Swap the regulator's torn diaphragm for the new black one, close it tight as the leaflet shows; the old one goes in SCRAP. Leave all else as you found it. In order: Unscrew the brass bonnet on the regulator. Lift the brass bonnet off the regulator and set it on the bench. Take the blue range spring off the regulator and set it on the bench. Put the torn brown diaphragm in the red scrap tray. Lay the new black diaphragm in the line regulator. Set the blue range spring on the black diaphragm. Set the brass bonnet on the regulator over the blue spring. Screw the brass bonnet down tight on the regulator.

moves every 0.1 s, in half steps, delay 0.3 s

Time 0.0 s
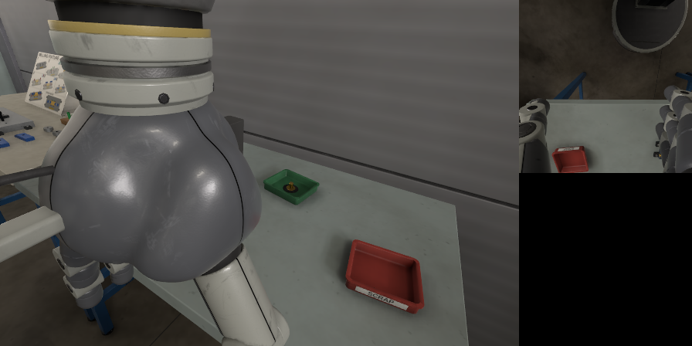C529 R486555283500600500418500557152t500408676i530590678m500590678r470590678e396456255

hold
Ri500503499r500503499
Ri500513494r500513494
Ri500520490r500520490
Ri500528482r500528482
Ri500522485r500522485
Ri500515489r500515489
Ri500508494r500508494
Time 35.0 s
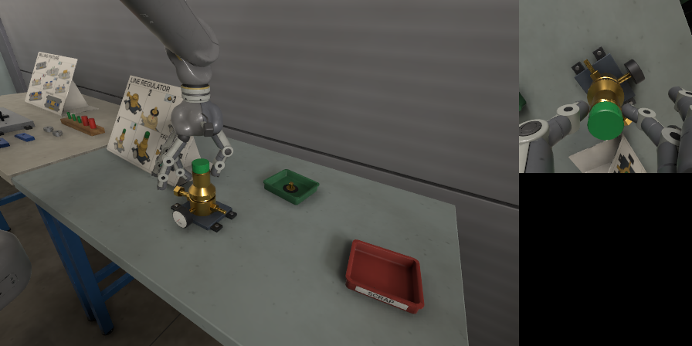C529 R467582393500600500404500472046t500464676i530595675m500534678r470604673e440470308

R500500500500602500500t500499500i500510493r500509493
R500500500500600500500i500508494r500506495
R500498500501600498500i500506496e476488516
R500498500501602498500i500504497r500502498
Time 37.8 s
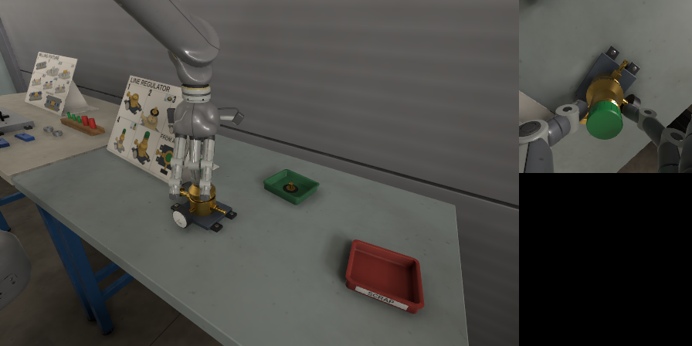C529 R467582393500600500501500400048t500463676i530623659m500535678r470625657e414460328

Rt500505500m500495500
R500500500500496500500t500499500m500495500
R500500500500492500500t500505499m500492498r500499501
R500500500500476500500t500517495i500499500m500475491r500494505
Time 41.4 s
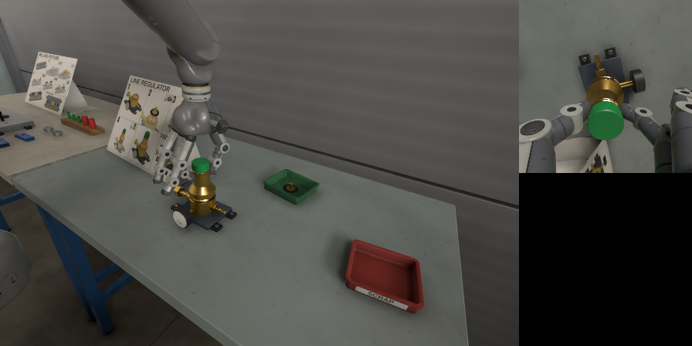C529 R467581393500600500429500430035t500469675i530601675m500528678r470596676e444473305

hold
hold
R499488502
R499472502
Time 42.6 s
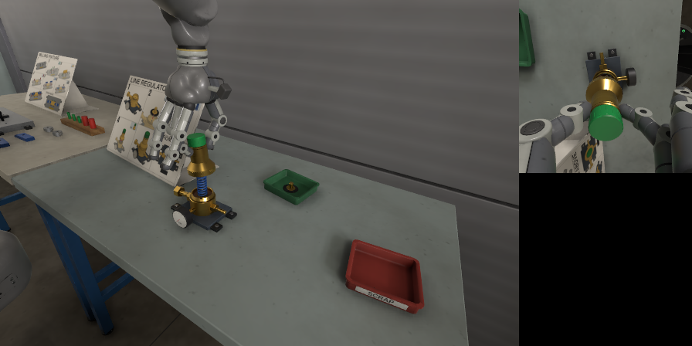C529 R466563393500600500431501427035t500469675i530601675m500528678r470596676e443472299

R418546517500558500500
R414548516500560500500
R414548516500560500500
R413548518502558501500
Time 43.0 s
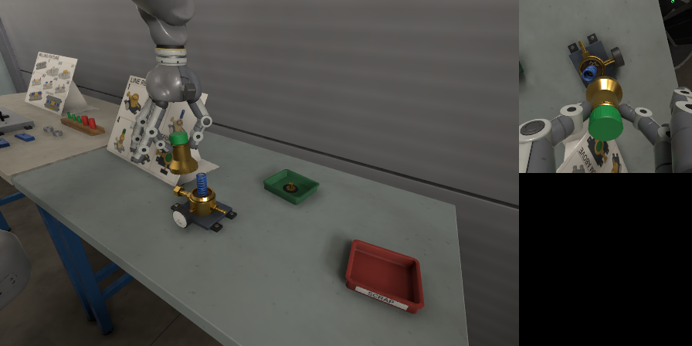C529 R453566396500600500412500453035t500469675i530601675m500528678r470596676e439469302

R415550518502558501500
R418552515501558502500
R429556514501548502500
R445556511502536501500
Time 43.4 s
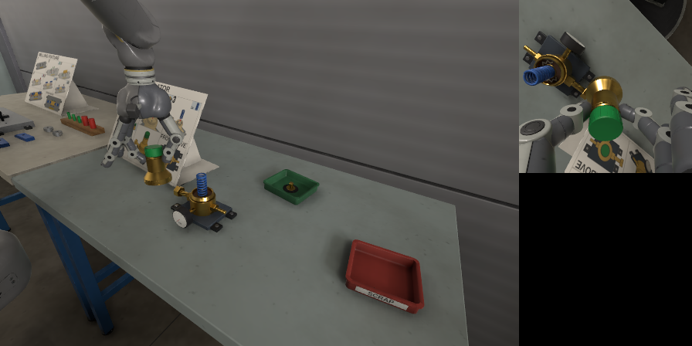C529 R436576399501600499400501492035t500469675i530601675m500528678r470596676e432465311

R469550505502520501500
R489542501
R500528500
R502516501
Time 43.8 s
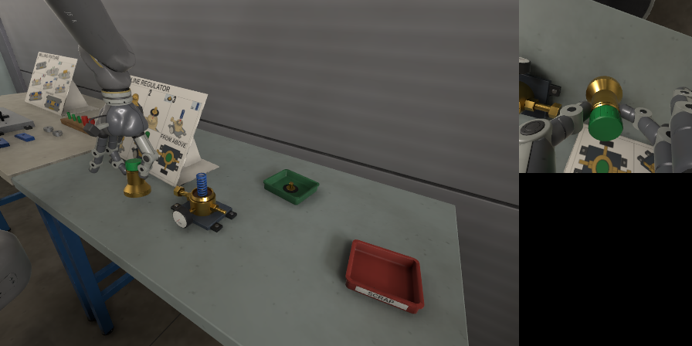C529 R420588403500600500405501531035t500469675i530601675m500528678r470596676e429464322

R500508500500500500500
hold
hold
R499498502
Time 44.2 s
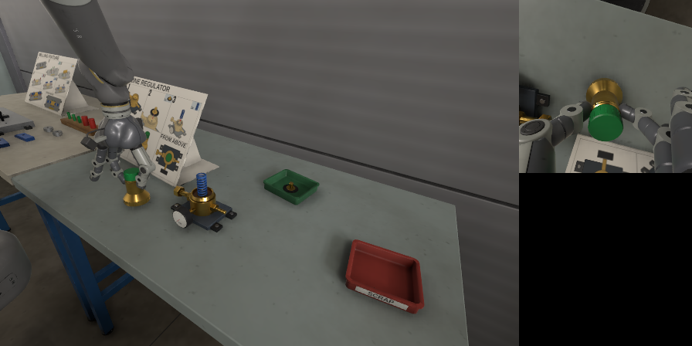C529 R417596403500600500407500536035t500469675i530601675m500528677r470596676e431466326

hold
hold
hold
R500498500
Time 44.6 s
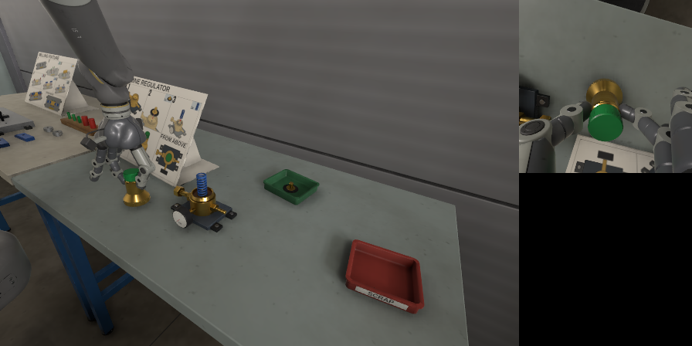C529 R417596403500600500407500536035t500469675i530601675m500528677r470596676e431466326

hold
hold
hold
hold
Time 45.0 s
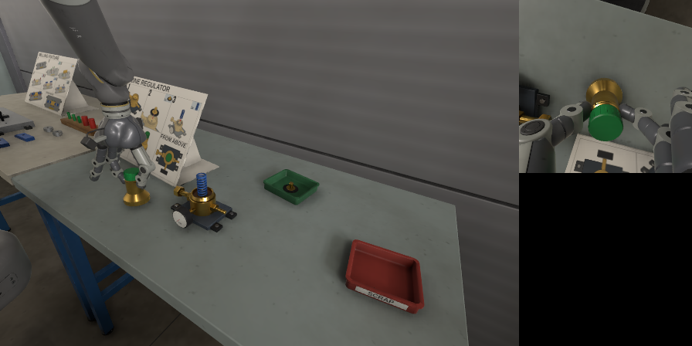C529 R417596403500600500407500536035t500469675i530601675m500528677r470596676e431466326

R500506500500502500500t500516495i500504498m500475491
R502510501t500501500i500501500m500499500
R502508501500502500500t500499500m500501500
R501504502500504500500t500498500m500503500
R499490502t500497500m500503500
R499474502t500495500i500508495m500505500r500508496
R500454500t500495500i500516489r500517490
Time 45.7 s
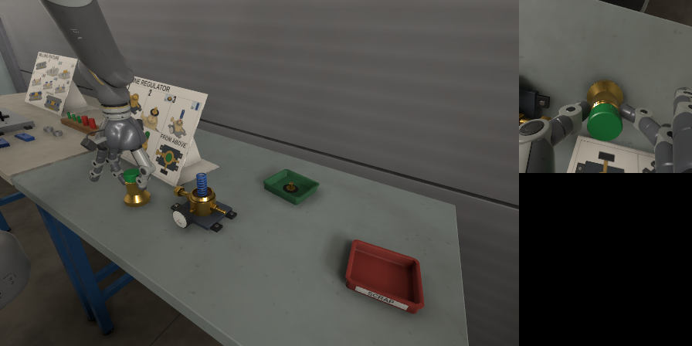C529 R417597403500600500407500537038t500468676i530602674m500529678r470596676e431466326

R504442499t500495500i500513491
R523444494t500499500i500516488r500516489
R547452489i500512491r500514489
R575464485i500510492r500511491
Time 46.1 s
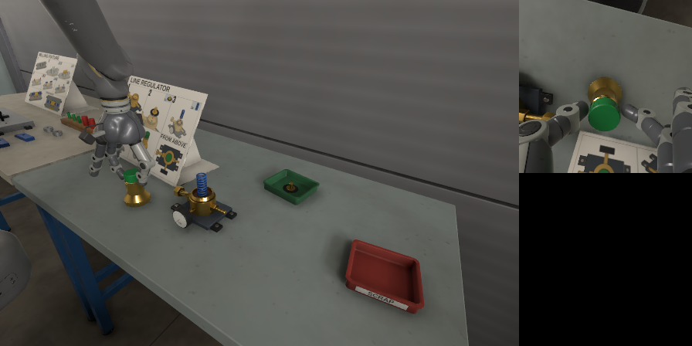C529 R417591403500600501408500539048t500463676i530604673m500534678r470603673e428464323

R593472482498498499500r500507494e522508467
R602478478i500505496r500504497e530512469
R604482479i500505496e526512475
R602482478500498500500e525512480
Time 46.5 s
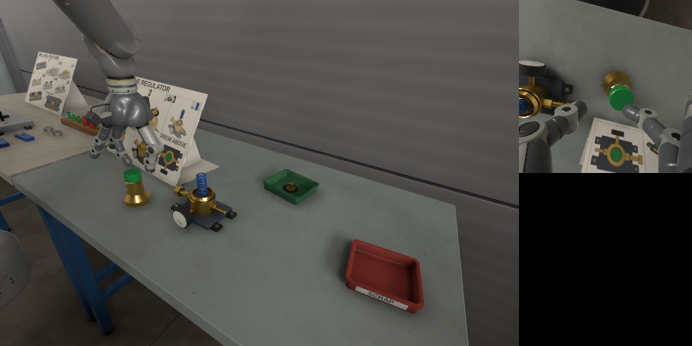C529 R427581401500600501408500539050t500462676i530617664m500535678r470621660e424461315

R600484480i500505496e526514483
R591494481i500505496e531518488
R578508484
R549530490
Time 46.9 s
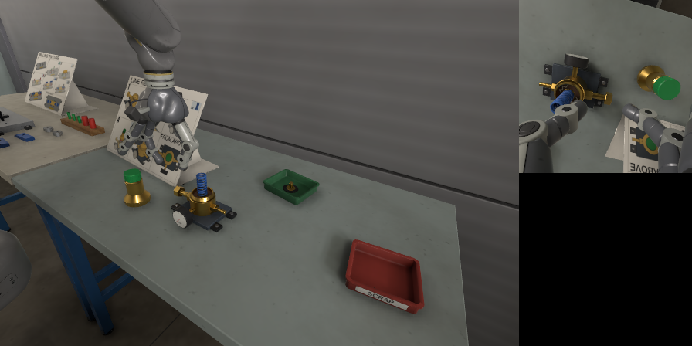C529 R449576396500600500407499537050t500462676i530620661m500535678r470625657e431464309

R522546496
R506544500
R499532502
R498516499
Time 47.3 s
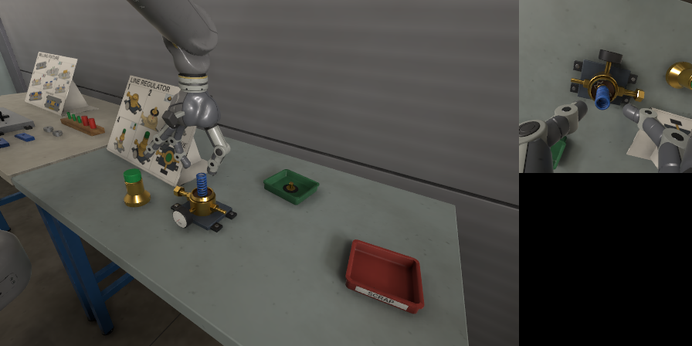C529 R465577393499600500407499537050t500462676i530624658m500535678r470625657e438469307

hold
hold
hold
Rt500505500m500496500
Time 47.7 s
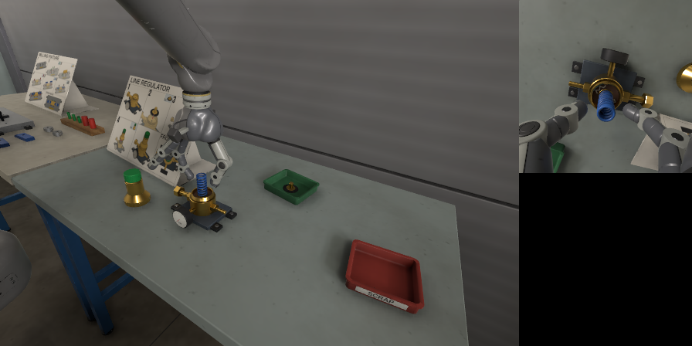C529 R467585393500600500407500537050t500462676i530625657m500535678r470625657e441471309

R498500499500502500500
Rm500496500
R500500500500504500500t500505500m500496500
Rt500504500m500496500
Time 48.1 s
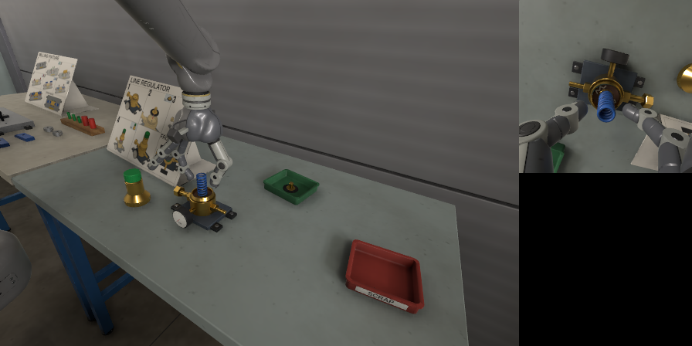C529 R467585393500600500407500537049t500463676i530625657m500535678r470625657e441471309

R500500500500502500500t500504500m500496500
R500500500500504500500t500504500m500496500
Rt500504500m500496500
R500498500500502500500t500504500m500496500
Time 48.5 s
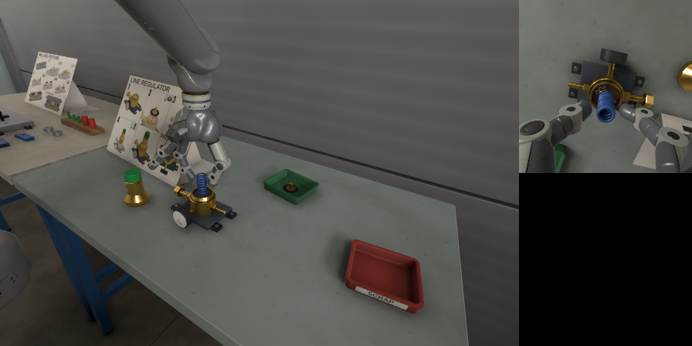C529 R467585393500600500408500539037t500469676i530625657m500529678r470625657e441471309

R500498500500504500500t500504500m500496500
Rt500504500m500496500
R500500500500502500500t500504500m500496500
R500490500t500504500m500496500
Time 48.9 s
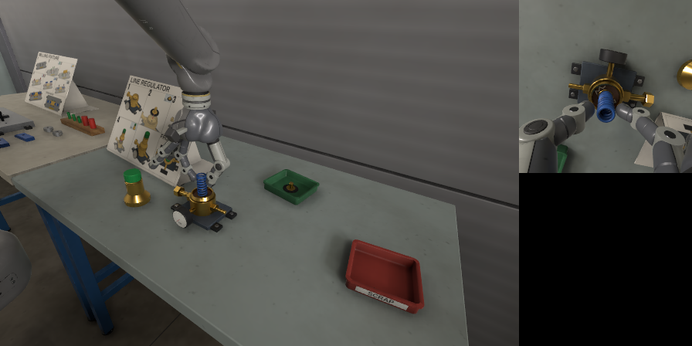C529 R467585393500600500409500541028t500473676i530625657m500524678r470625657e441470309

R498476499t500501500m500498500
R498460499t500505498i500496503m500491497r500497502
R498450493t500509497i500493506m500485494r500493506
R489458474t500510496i500493506m500483493r500493506e466480475
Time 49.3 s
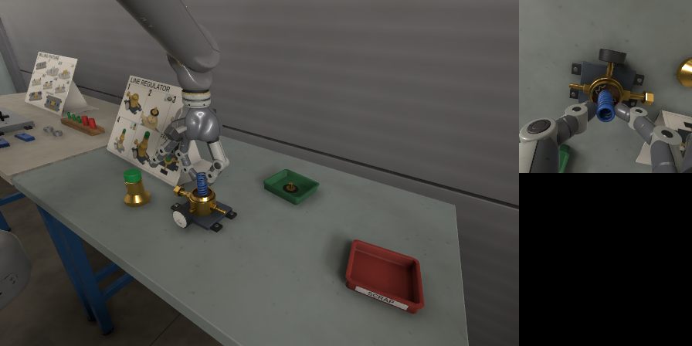C529 R467584393500600500410500543023t500476676i530625657m500522678r470625657e440470309

R481476451500498500500t500511496i500492506m500483493r500492506e454474465
R475492430500496500500i500492506m500483494r500492506e423462473
R471504422500494500500i500492506r500492506e394454491
R473510436498496501500i500492505r500492505e402462508
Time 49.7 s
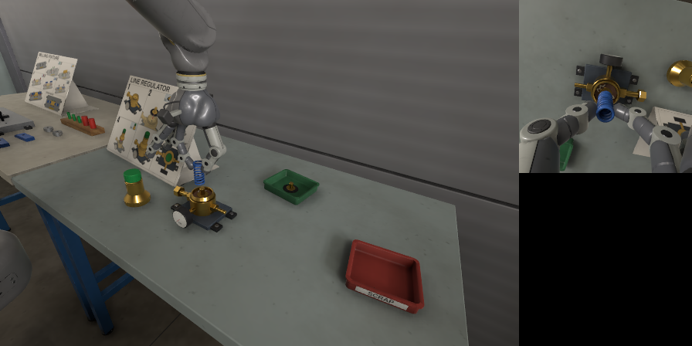C529 R466575390500600500410500543020t500477675i530619662m500520677r470620661e434466305

R481510453498498501500i500492505r500492505e426476517
R488510463499498502500i500492505r500492505e429480527
R486508462499498502500i500492505r500492505e414482549
R484508464e411486559
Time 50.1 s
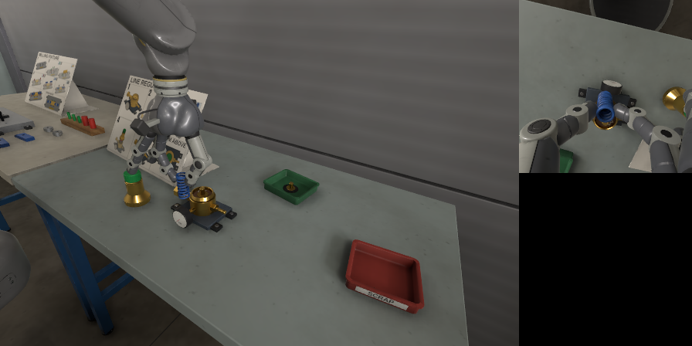C529 R459576374500600500408500540020t500477675i530609669m500520677r470609669e414457303

R483524457500496500500
R484544449500496500500
R489564459e529502488
R495576482
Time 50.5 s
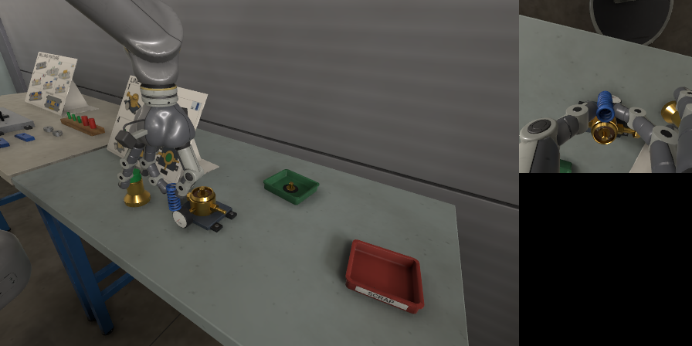C529 R456578366500600500408500538020t500477675i530600674m500520677r470600674e396453312

R497582495
R498564499
R498534501
R496518501
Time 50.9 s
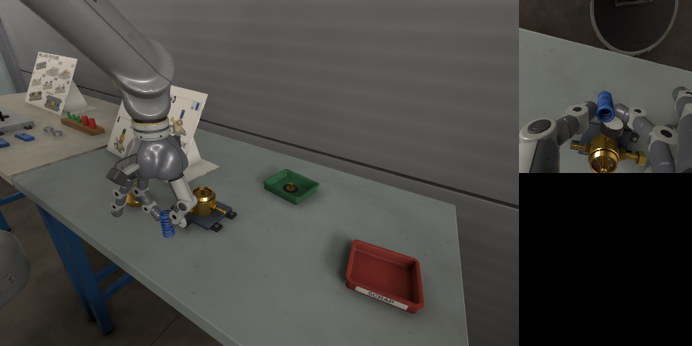C529 R454590359500600500407500537020t500477675i530599675m500520677r470600675e400454311

R500508500
hold
R500500500
hold
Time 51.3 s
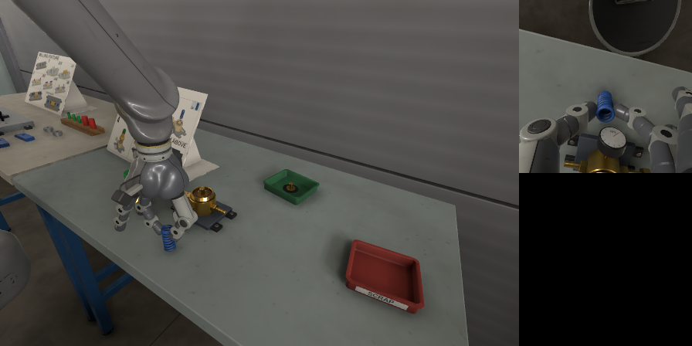C529 R454600359500600500407500537020t500477675i530599675m500520677r470600675e412457309

Rt500509497m500486495
Rt500504499m500494498
R500500500500502500500t500499500m500501500
Rt500498500m500502500
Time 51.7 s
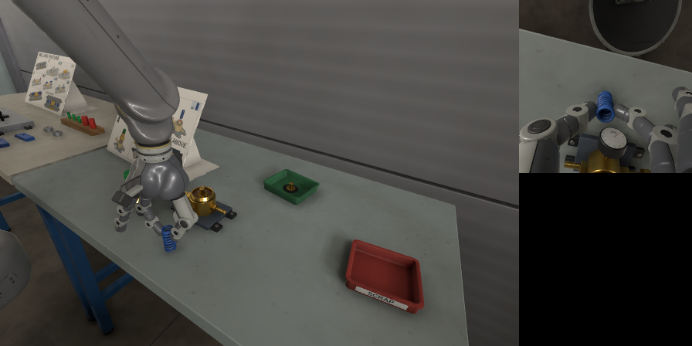C529 R454600359500600500407500537020t500477675i530599675m500520677r470600675e413457309

R500500500500502500500t500497500m500503500
R500490500500502500500t500496500m500503500
R499478502
R503464509t500498500i500505497m500502500r500505497
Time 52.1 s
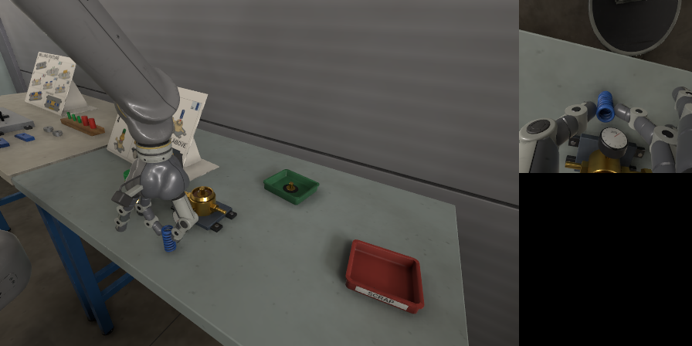C529 R454600359500600500407500538024t500475675i530599675m500522678r470600675e413457309

R507454519t500499500i500514491m500502500r500514491e458492515
R517458543t500499500i500519487r500519487e492498514
R526466573i500518487r500518487e542510506
R536476590500498500500t500499500i500513490r500513490
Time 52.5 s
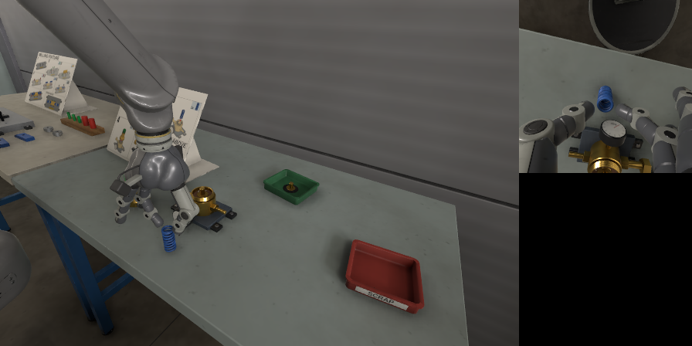C529 R455594360500600500408500538030t500472676i530601674m500525678r470601674e407455310

R538484595i500508494m500501500
R533490591500498500500r500504497
R529498584i500502498r500502498
R522508559
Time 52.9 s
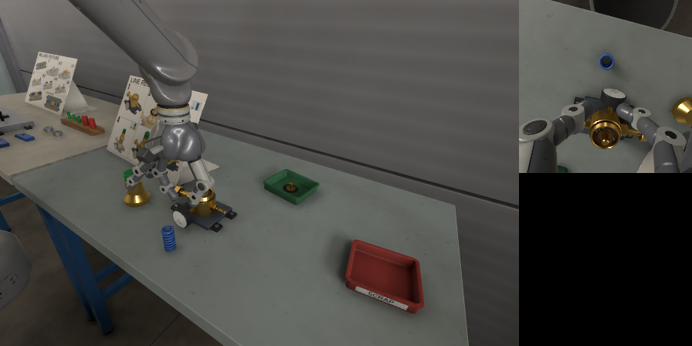C529 R461587377500600500407500538032t500471676i530621660m500526678r470621660e413457312

R512514531501498498500
R503510511
Rr500503497
R500502500r500503497
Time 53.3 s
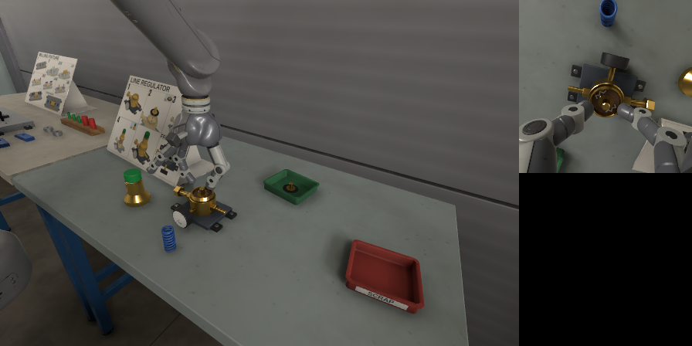C529 R466587391499600499407500537033t500471676i530624658m500527678r470622659e428464318

hold
Rt500502500m500498500r500505495
R500502500t500504500m500496500
R499506502
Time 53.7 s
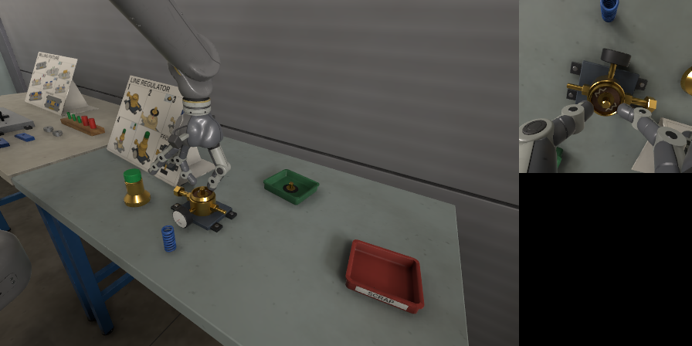C529 R467589393500600500407500536033t500471676i530624657m500527678r470619662e430465320

R499508502t500504500m500496500
R499508502t500504500m500496500
R498508499t500501500r500505495
R500508500t500501500m500499500r500506495
R500510500t500502500i500500501m500496499r500505495
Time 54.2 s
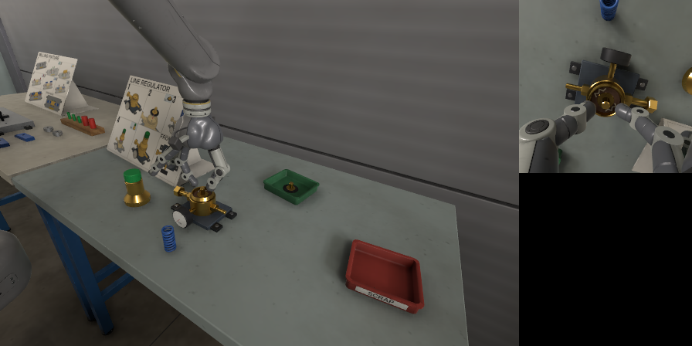C529 R467590393500600500407500536026t500475676i530624657m500523678r470619662e431465320

R500510500t500501500i500501500m500499500r500505495
R500508500t500503500i500499501m500495499r500502498
Rt500507498i500496504m500490497r500495504
Rt500510496i500493506m500484494r500492506
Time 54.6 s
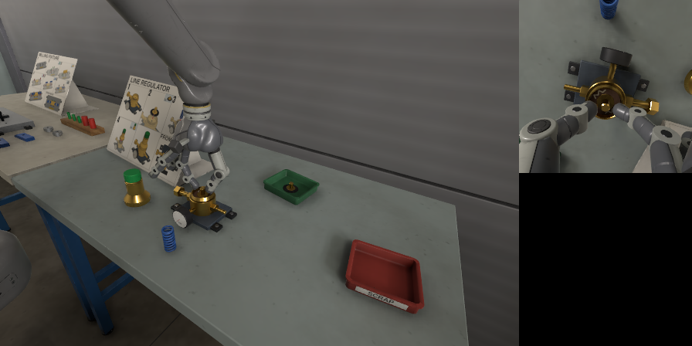C529 R467591393500600500407500536021t500477676i530624657m500521678r470621661e432466321

Rt500499500i500501499m500503501r500501499
Rt500498501m500503502
R500498500500502500500t500502500i500502498m500497500r500504497
Rt500508498i500494505m500488496r500495504
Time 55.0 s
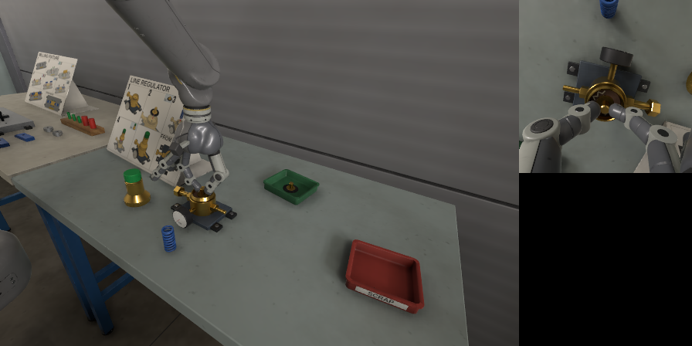C529 R467593393500600500407500536010t500481675i530622660m500514676r470620661e432466321

R500500500500502500500t500511496m500484493r500492506
R500500500500504500500i500492506m500486494r500492506
Rt500510497i500492506m500485494r500492506
R500500500500502500500i500492506r500492505
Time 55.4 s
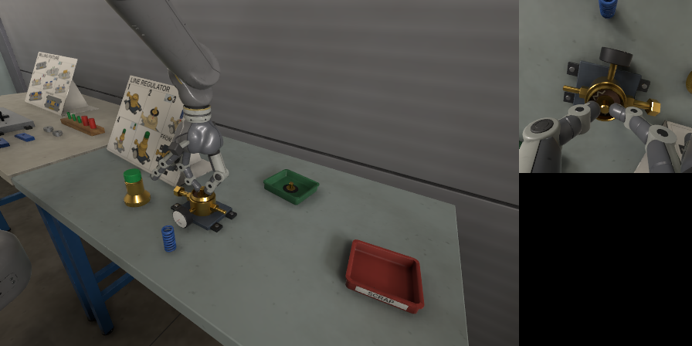C529 R467593393500600500407500537010t500481675i530622659m500514677r470622659e432466321

R500490500500502500500i500492505r500492505
R501476498i500492505r500492505
R515464492500502500500i500492505r500492505
R534458483500504500500t500509496i500492505r500492504
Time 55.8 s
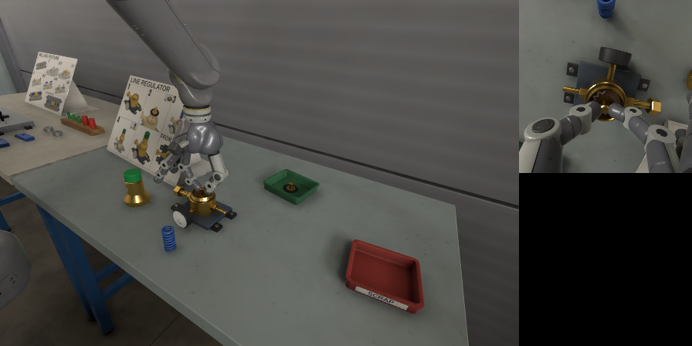C529 R467593393500600500408500539009t500482675i530612667m500514677r470612667e432466321

R561470470499506502500r500492504
R583488458499508502500i500497502r500493504e528512477
R595502453500508500500e540520477
R600508453500510500500
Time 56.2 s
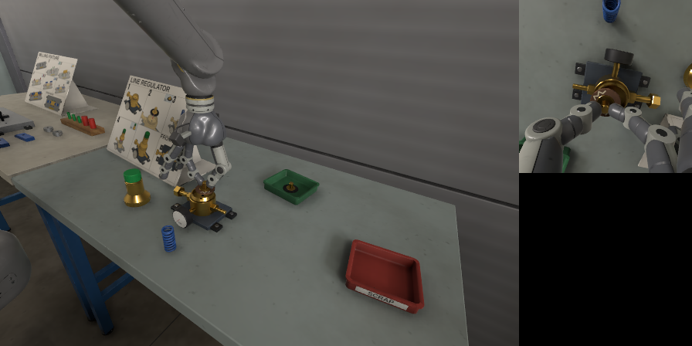C529 R470586391500600500409500541008t500482675i530603673m500514677r470602672e429464319

R597508454500510500500i500501499r500498501
R597508454501508498500
R598508452501508498500
R598508452499510498500i500498500
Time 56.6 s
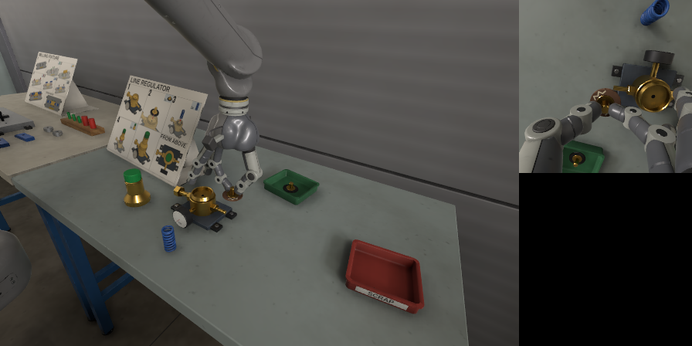C529 R487585383500600500411500546008t500483675i530600675m500514677r470596676e437468314

R595508453498510499500
R595508453501508498500i500496502
R598508452501508498500i500496502e546544487
R598508452501510498500e549550490
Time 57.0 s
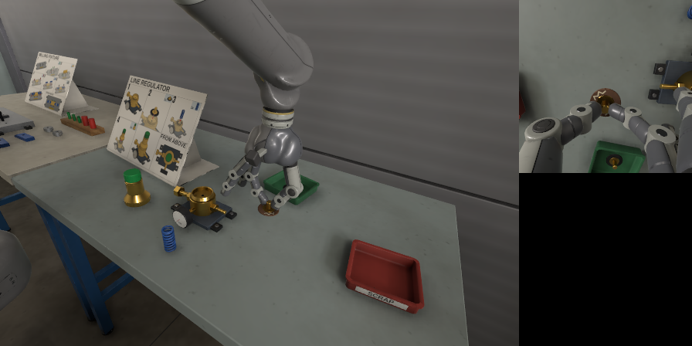C529 R512587371499600500415499553008t500483675i530600674m500514677r470595676e446475311

R597510454499510498500e547552495
R595508455499508498500
R597508454501508498500
R597510454501510498500
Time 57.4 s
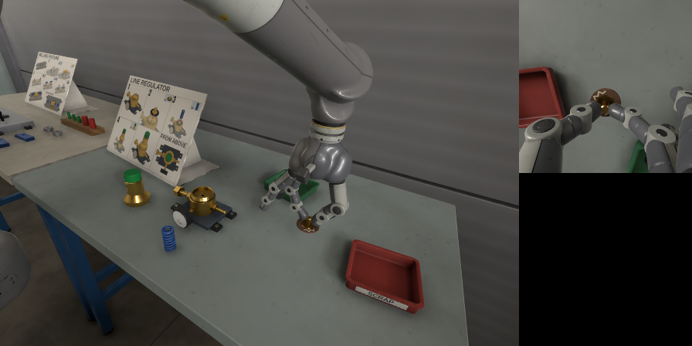C529 R533588360499600500419499558008t500483675i530596676m500514677r470595676e457485309

R588520455499510498500
R575530464499506498500
R551532478499504498500
R524530488
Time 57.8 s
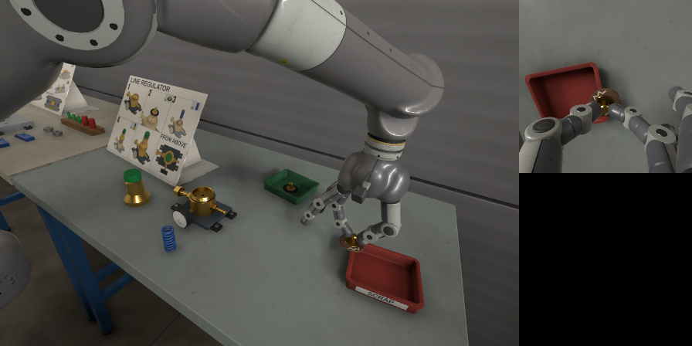C529 R552590351499600500422499563008t500483675i530595676m500514677r470595676e467499310

R507518498
R502504501501500498500
hold
hold
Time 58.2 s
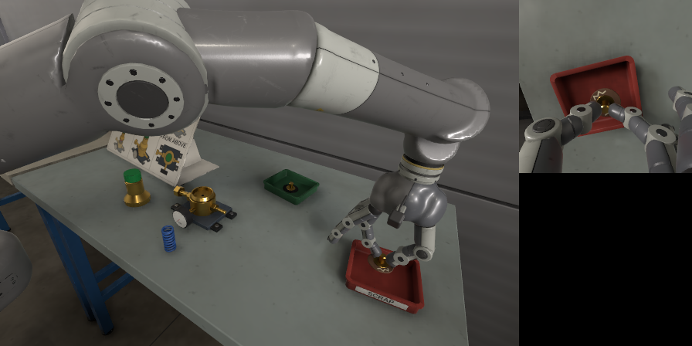C529 R566597344499600500425500567008t500483675i530595676m500514677r470595676e474512313

hold
hold
R503504497
R507512496
R509524497
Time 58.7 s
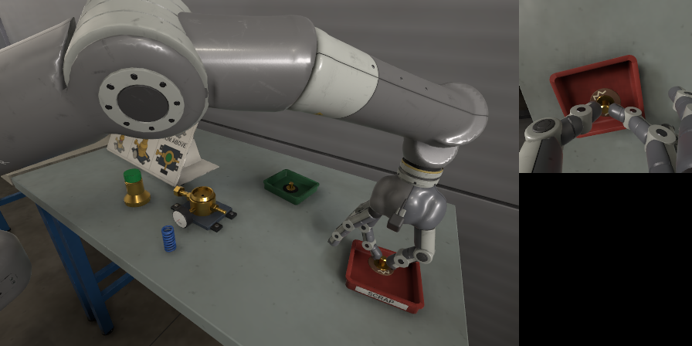C529 R566598344500600500425500567008t500483675i530595676m500514677r470595676e474512313

R507534498
R502530499
R501520498
hold
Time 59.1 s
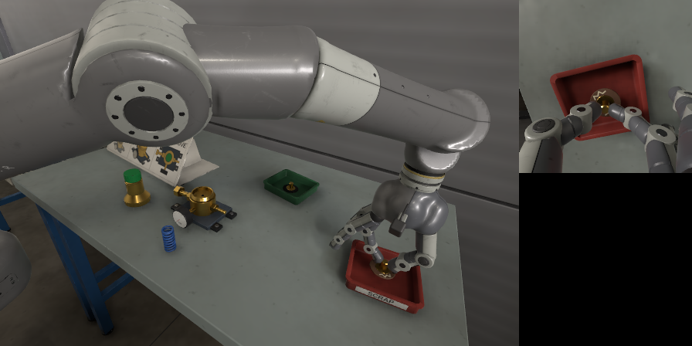C529 R568601344500600500425500567008t500483675i530595676m500514677r470595676e475515313

R500500500
hold
hold
R500500500t500505498m500492497
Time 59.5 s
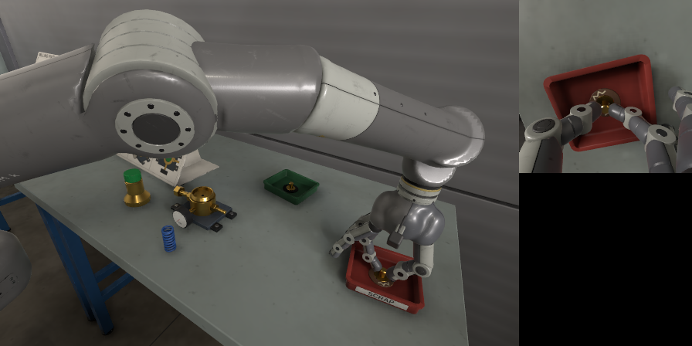C529 R568605344500600500425500567008t500483675i530595676m500514677r470595676e476517313

R500500500500498500500t500501500m500499500
R500500500500496500500t500498500m500501500
R500498500500496500500t500497500m500503500
R500490500t500496500m500503500
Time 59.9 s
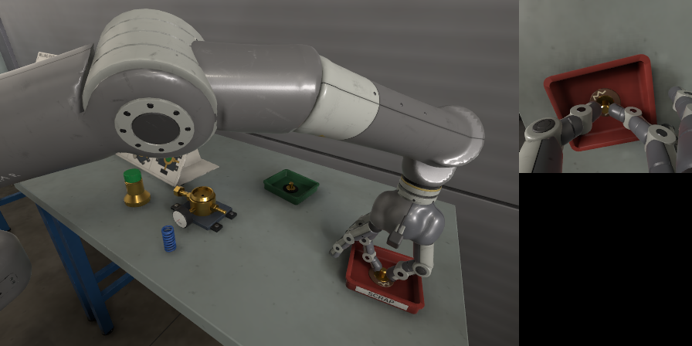C529 R568605344500600500425500567009t500483675i530595676m500514677r470595676e476517313

R499476502t500494500i500508496m500506500r500508496
R495456509i500517491m500506500r500517491
R489446524i500520489r500520488
R475456549500496500500i500517489r500516490
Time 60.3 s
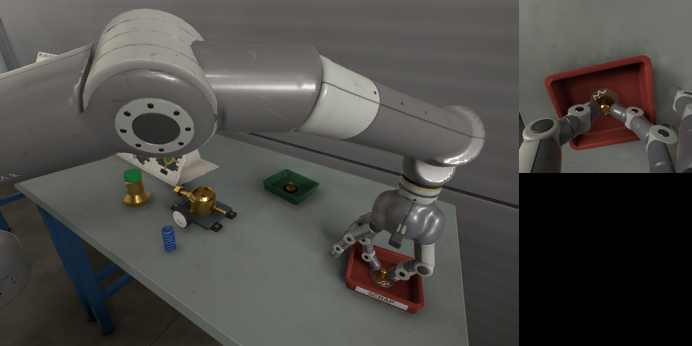C529 R568605344500600500424500565014t500480675i530595676m500517677r470595676e476517313

R463470575t500499501i500512491r500514489
R457484589499496502500i500509493r500510492e487478530
R455494593499494502500i500507494r500507494e488486532
R457498594500494500500e487488536
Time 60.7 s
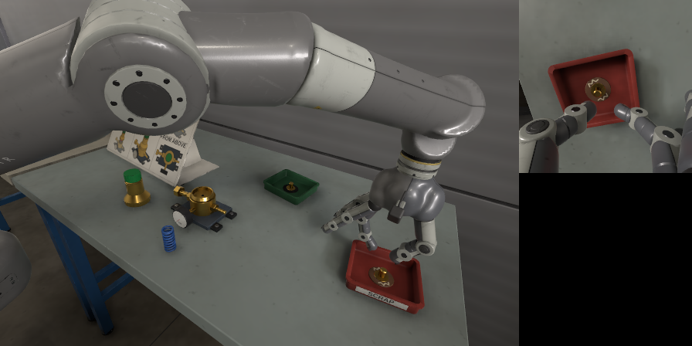C529 R566595349500600500423500564024t500475675i530614666m500523678r470614666e474511316

R455496593500494500500i500502498r500502498
R455496593500494500500i500503498
R455496593500494500500
R455496593i500502498
